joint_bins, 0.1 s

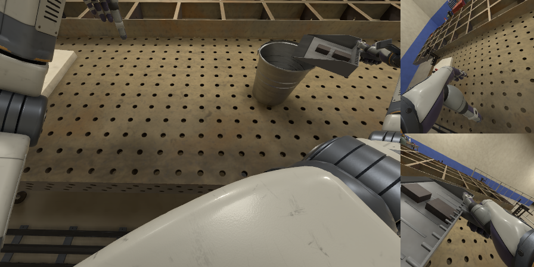R joints -15 62 63 59 64 -51 -9, 343 -897 301, 42 -13 -90, 57 -73 38, 0, tips 65 96 79, 19 29 74, 5 30 70, -9 28 64, -21 30 61. L joints 88 -6 -44 71 32 -111 47, 623 -57 503, 0 0 -100, -100 0 0, 96, tips 15 12 123, 21 -106 124, 4 -106 125, -13 -107 122, -28 -104 102. Torso joints 808. Base. Camera 113 -35 687, 48 -25 -84, -46 -89 0

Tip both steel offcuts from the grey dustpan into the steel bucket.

128 138 125 117 129 126 118 0 128 128 128 128 128 128 128 128 128 128 128 128 128 128 128 128 128 128 128 128 128 128 255 128 128 128 128 128 128 128 128 128 128 128 128 128 128 128 128 128 128 128
